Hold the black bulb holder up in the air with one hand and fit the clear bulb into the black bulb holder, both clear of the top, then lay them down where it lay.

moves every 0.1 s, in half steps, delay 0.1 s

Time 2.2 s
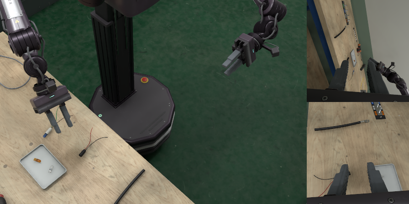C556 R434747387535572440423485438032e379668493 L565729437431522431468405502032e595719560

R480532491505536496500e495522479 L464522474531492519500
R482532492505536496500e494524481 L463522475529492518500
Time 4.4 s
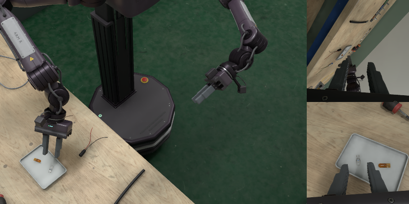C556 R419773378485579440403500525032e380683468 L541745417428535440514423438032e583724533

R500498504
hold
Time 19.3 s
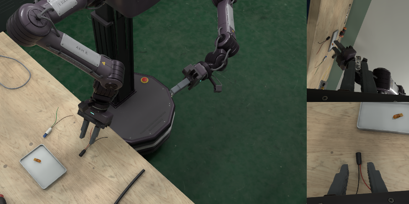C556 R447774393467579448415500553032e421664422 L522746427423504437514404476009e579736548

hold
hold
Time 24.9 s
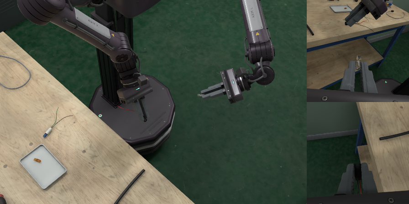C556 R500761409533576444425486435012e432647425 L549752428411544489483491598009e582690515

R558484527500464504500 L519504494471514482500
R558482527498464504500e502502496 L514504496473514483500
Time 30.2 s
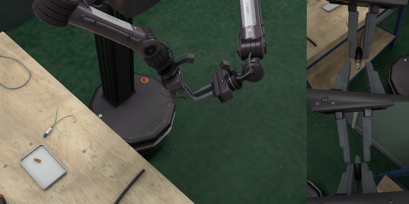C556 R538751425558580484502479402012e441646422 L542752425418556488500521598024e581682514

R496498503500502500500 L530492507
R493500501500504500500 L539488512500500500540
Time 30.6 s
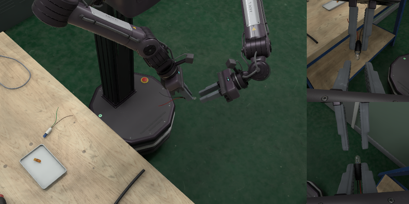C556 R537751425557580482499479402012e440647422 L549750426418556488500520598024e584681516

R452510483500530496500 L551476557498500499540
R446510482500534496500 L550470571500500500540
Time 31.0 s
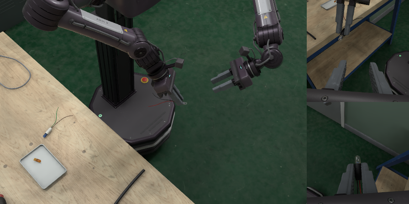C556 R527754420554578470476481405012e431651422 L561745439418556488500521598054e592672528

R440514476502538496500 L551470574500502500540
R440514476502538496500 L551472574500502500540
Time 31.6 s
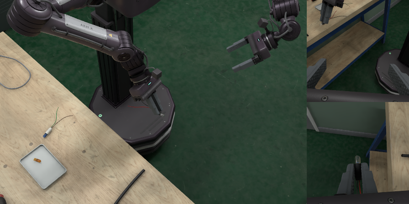C556 R509759413542577452441484421012e422657424 L576737460418556487499521598110e598663544

R440514476502536496500 L509494516500502500500
R438514475500536496500
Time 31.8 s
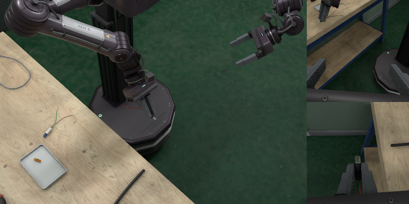C556 R503760410536577447429486431012e419659424 L579735463418556487499521598110e598661547

R437514477500538496500e493510501 L499498502
R437514477502538496500
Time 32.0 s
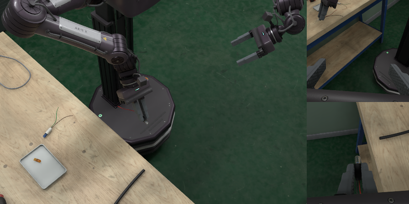C556 R494762407528576442418488444012e417660425 L579735464418556488500521598110e598661547

R438514480501536498500
R438512480499536497500
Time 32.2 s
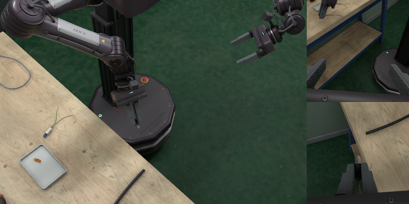C556 R488764404521577439411490456012e416661425 L579735464418556488500521598110e598661547

R437512477500538496500
R439512478502538496500
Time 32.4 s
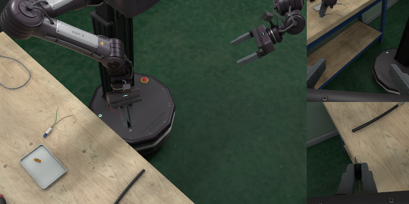C556 R483765402515576437407490466012e415662425 L579735464418556488500521598110e598661547

R438514480502536496500
R439514478502536496500e493514501
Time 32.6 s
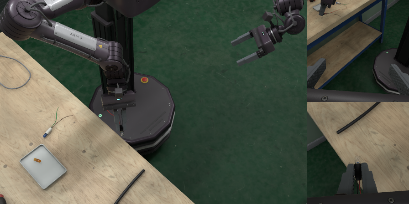C556 R477767399507577436402492480012e414664426 L579735464418556488500521598110e598661547

R439512478502536496500e493514501
R438514480500538496500e493514501
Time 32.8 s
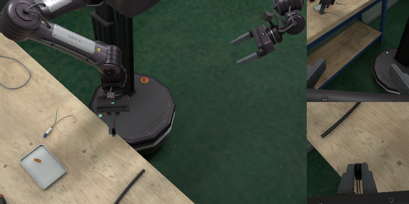C556 R468769396498577437400494497012e412665426 L579735464418556488500521598110e598661547

R439512478500538496500
R440514481502536496500
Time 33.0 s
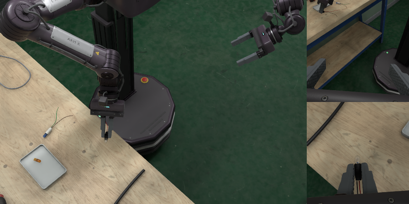C556 R462771393490578438401496511012e412665426 L579735464418556488500521598110e598661547

R440512481502536496500
R441512479502536496500
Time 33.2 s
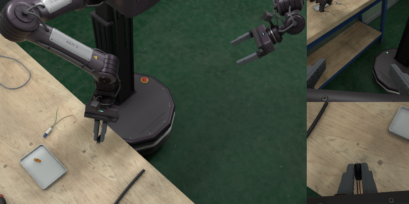C556 R457772391484578440402497522012e412666426 L579735464418556488500521598110e598661547

R444516481501534498500
R450520484501530498500
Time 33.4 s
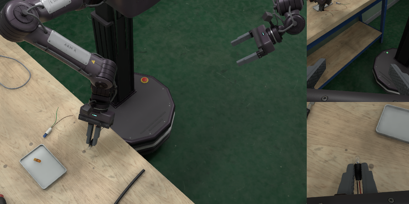C556 R449774388476579444408499538012e410668427 L579735464418556488500521598110e598661547

R465528490499522497500
R478536495499514497500
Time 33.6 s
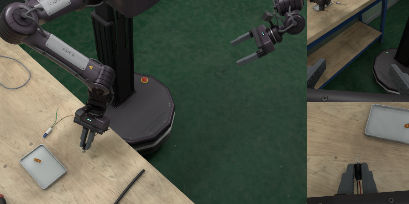C556 R444777386471579447412499548012e409671427 L579735464418556488500521598110e598661547

R488536500
R495530502
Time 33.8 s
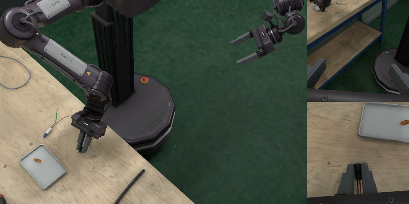C556 R442781386469580448414500551012e408673427 L579735464418556488500521598110e598661547

R499518502
R501508503
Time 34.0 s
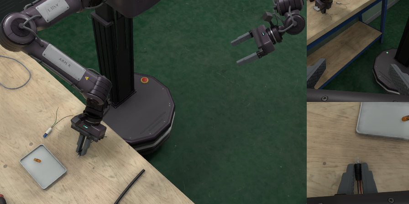C556 R442785385469580448414500552012e406679428 L579735464418556488500521598110e598661547

hold
R498498504
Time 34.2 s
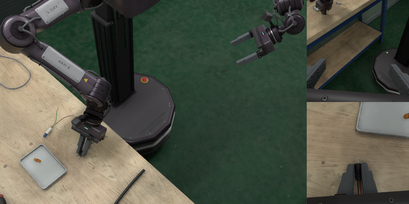C556 R442786385469580448414500552012e406680428 L579735464418556488500521598110e598661547

R498498504
hold
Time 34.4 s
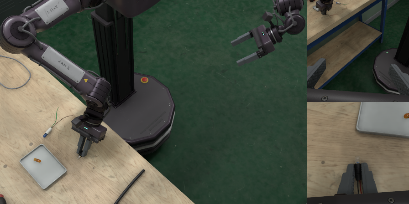C556 R442786386469580448414500551012e406680428 L579735464418556488500521598110e598661547

R499498502500500500513
hold
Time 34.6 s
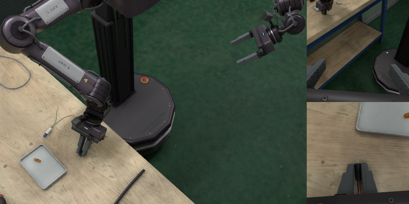C556 R442786386469580448414500551012e406680428 L579735464418556488500521598110e598661547

hold
hold
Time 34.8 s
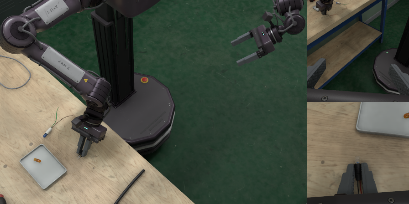C556 R442786386469580448414500551012e406680428 L579735464418556488500521598110e598661547

hold
hold
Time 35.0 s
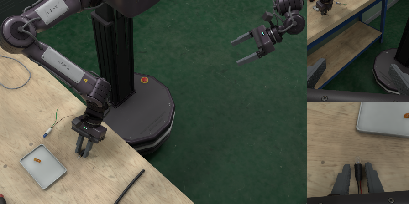C556 R442786385469580448414500551025e406680428 L579735464418556488500521598110e598661547

R500496504
R499490506
R501482507
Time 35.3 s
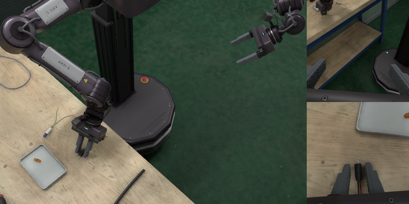C556 R442786386469580448414500552025e406679428 L579735464418556488500521598110e598661547

R505472512
R509462521
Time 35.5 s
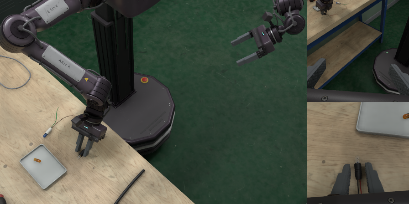C556 R442785386469580448414500551025e407678427 L579735464418556488500521598110e598661547

R514452528e503488499
R519444536500500500540e509482496
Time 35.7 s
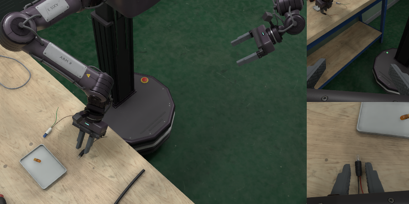C556 R444779389469580448414500551025e408674427 L579735464418556488500521598110e598661547

R519434536500500500540e525456491
R517426535500500500540e541426493
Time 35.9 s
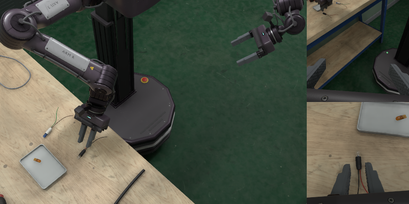C556 R447773393469580448414500551025e410669426 L579735464418556488500521598110e598661547

R515424531500500500540e545412502
R513426526500500500540e543410512
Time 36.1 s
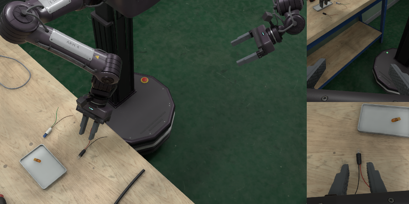C556 R448767395469580448414501551038e413664426 L579735464418556488500521598110e598661547

R507442520500502500540e541422516
R504462514502502501540e533444514
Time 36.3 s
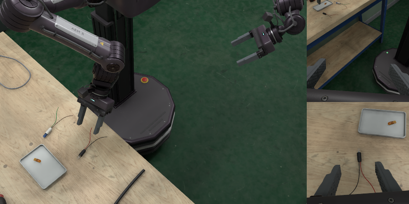C556 R450757398469579448414501551065e419650429 L579735464418556488500521598110e598661547

R501482507502500501540e519472506
R499494502500500500530
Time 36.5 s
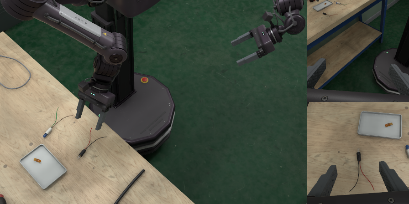C556 R450755399469580448415500552081e420647430 L579735464418556488500521598110e598661547

hold
hold
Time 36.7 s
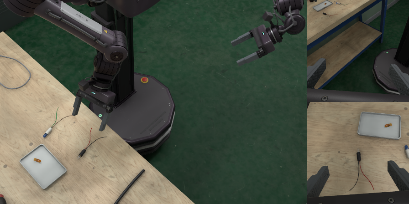C556 R450754399469580448415500552110e421646430 L579735464418556488500521598110e598661547

hold
hold
